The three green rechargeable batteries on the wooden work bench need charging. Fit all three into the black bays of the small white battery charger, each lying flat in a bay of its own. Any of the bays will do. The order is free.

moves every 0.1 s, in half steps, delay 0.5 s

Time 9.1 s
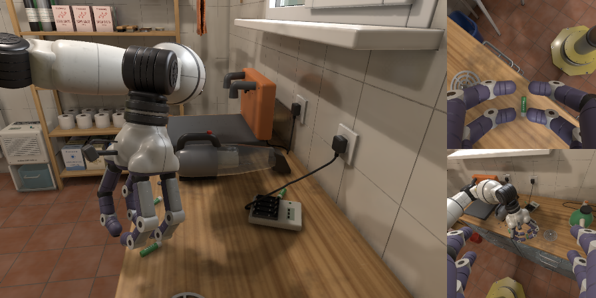C526 R413502320557563553555518419202t529383735i529616735m471616735r471384735e319528202 L457605360488594469429513569021t529525710i529478710m471478710r471522710e468551501

L499522498500502500500
L496534498
L495540497
L496542498e497508505
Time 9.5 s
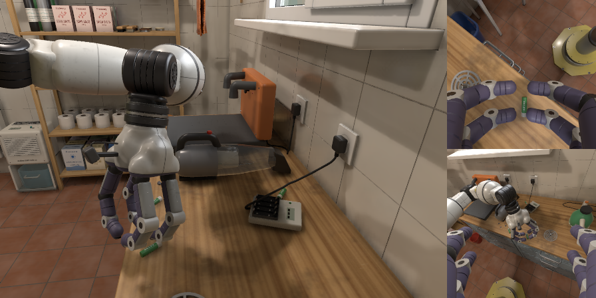C526 R413502320557563553555518419202t529383735i529616735m471616735r471384735e319528202 L457605360488594469429514569020t529523710i529478711m471478711r471522711e468551502

L497542500498502501500
L500534500
L500526500
L502520499
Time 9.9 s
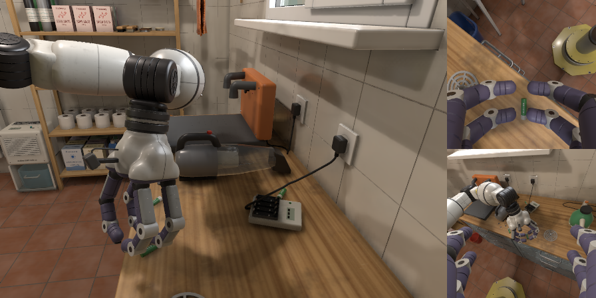C526 R413502320557563553555518419202t529383735i529616735m471616735r471384735e319528202 L456610360488594469429514569020t529523710i529477711m471477711r471522711e467554502

hold
Lr500503505
L503514500r500504506
R503500500 Lt500495500i500505500m500505500r500500505
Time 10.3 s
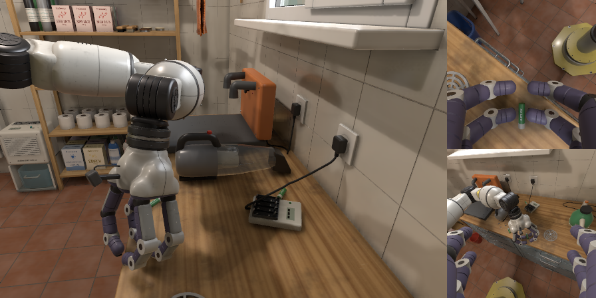C526 R413502321557563553555518419202t529383735i529616735m471616735r471384735e319528202 L455617359487594469430514570020t529523710i529477711m471477711r471521708e467555502

L502506499r500500504
L500498497i500505500m500505500r500499504
L500498497t500496501i500505500m500505500r500498503
Li500505500m500505500r500497502
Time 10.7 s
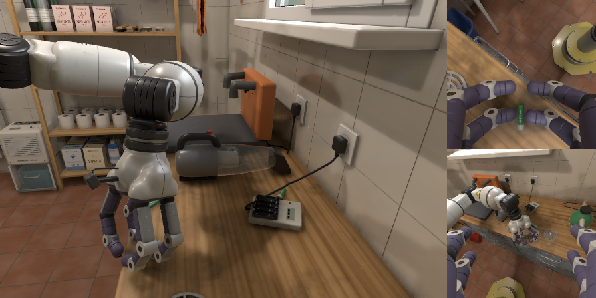C526 R413502320557563553555518419202t529383735i529616735m471616735r471384735e319528202 L455618359488595470429513569020t529523710i529477711m471477711r471520707e467555501

Lt500496500i500505500m500505500r500496501
L500502500t500496499i500505499m500500499r500501500
Lt500496500i500505500
Lt500496500m500500499
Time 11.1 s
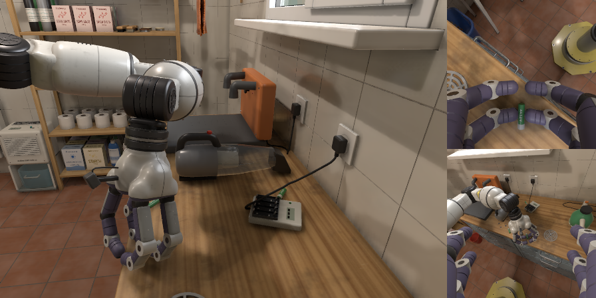C526 R414502321557563553555518419202t529383735i529616735m471616735r471384735e319528202 L455617359488594470429513570010t529518710i529482711m471482711r471519710e467555502

Lt500501499i500501499m500503499r500498500
Lt500500499i500502498m500504499r500497500
Lt500499499i500503498m500505499r500496500
Lt500498499
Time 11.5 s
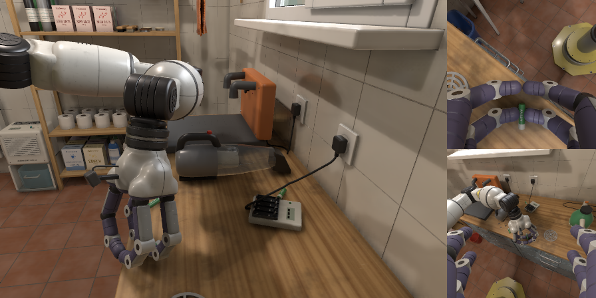C526 R413502320557563553555518419202t529383735i529616735m471616735r471384735e319528202 L455617359488594469430514570000t529513711i529488710m471484711r471518710e467555502

L500498500500500500500
L500494500
L500488500m500504498
L502482499500498500500
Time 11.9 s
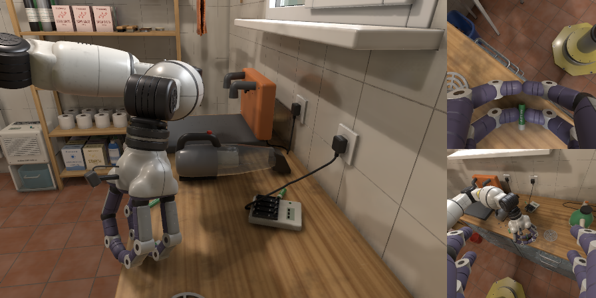C526 R413502320557563553555518419202t529383735i529616735m471616735r471384735e319528202 L455617359487594469430514570000t529513711i529489710m471485711r471518710e467555502

L508468501502494499500
L521456503503486497500
L540444508505470496500
L560440516505454493500
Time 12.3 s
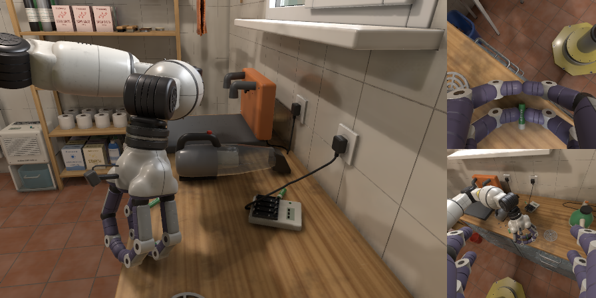C526 R413502320557563553555518419202t529383735i529616735m471616735r471384735e319528202 L455616359487594469430514570000t529512710i529490710m471486711r471517711e467555502

L586442522507438489500
L604450528508424488500
L621462533506412485500e508472491
L629474536502408483500e507478486
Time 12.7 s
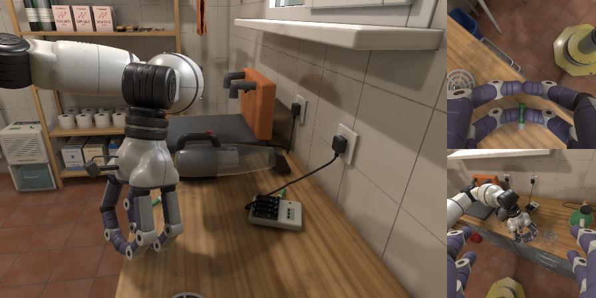C526 R413502320557563553555518419202t529383735i529616735m471616735r471384735e319528202 L458609360491595469425514565000t529512710i529490710m471486711r471517711e468551502

L631482542499408480500t500499499i500502499e505488493
L631484545495408478500
L632490549491406474500
L629496552490408472500t500499499
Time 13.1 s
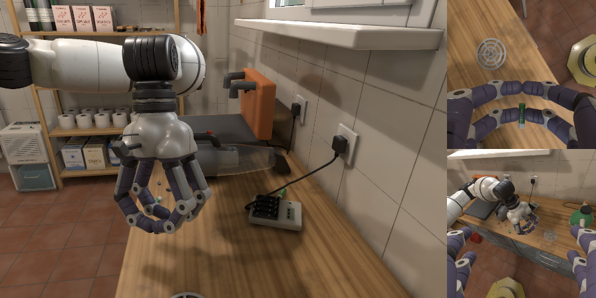C526 R413502320557563553555518419202t529383735i529616735m471616735r471384735e319528202 L477598365511596473404517524000t529512710i529490710m471486711r471517711e469545502

L623504554487412469500
L617508554488418466500
L598516546488430466500
L579518539489444471500
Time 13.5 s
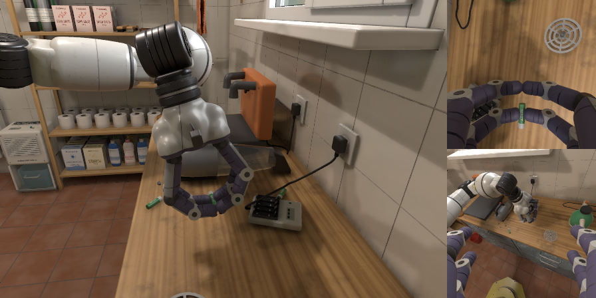C526 R413502321557563553555518419202t529383735i529616735m471616735r471384735e319527202 L505594375535593487413527460000t529512710i529490710m471486711r471517711e470544500

L557518528492458475500
L537516519496474483500
L518514509498488488500
L507510505
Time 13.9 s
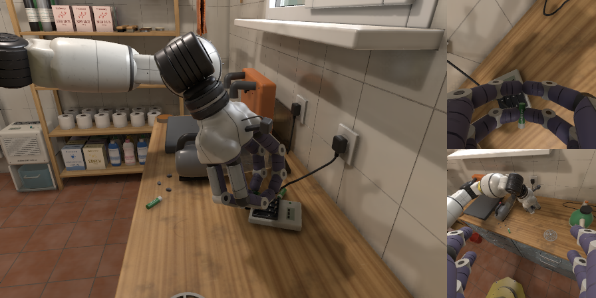C526 R413502321557563553555518419202t529383735i529616735m471616735r471384735e319527202 L531594387554584506458534416000t529512710i529490710m471486711r471517711e471547495

hold
L500500500502500499500
L500500500
hold
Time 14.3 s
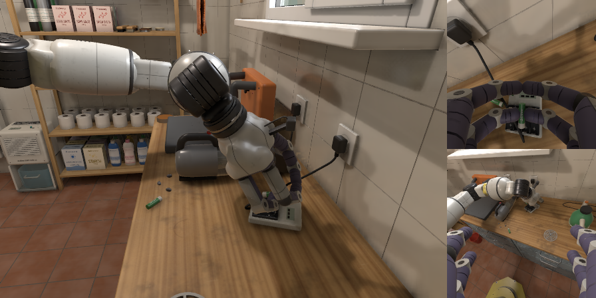C526 R413502320557563553555518419202t529383735i529616735m471616735r471384735e319528202 L542597393562577518487532406000t529512710i529490710m471486711r471517711e471550493

hold
L493506501
L486510502
L481516503
